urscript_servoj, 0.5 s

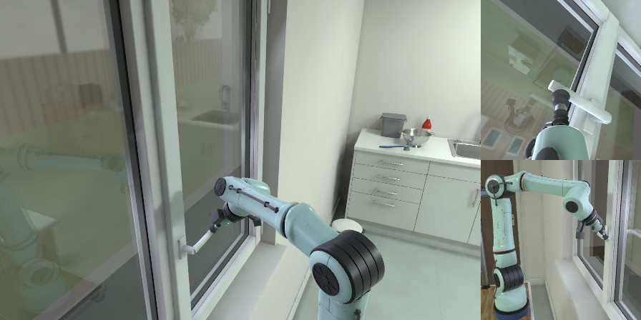R joints 62 -12 32 108 33 50 -93, 665 -246 1379, 65 0 -76, -59 64 -50, 40. Camera 223 500 1970, 39 -84 -39, -91 -42 0
servoj([1.0793, -0.2017, 0.5516, 1.8806, 0.5688, 0.8650, -1.6281])
rq_move(0)

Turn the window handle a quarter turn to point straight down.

servoj([1.0631, -0.1467, 0.5777, 1.8980, 0.5695, 0.8067, -1.6087])
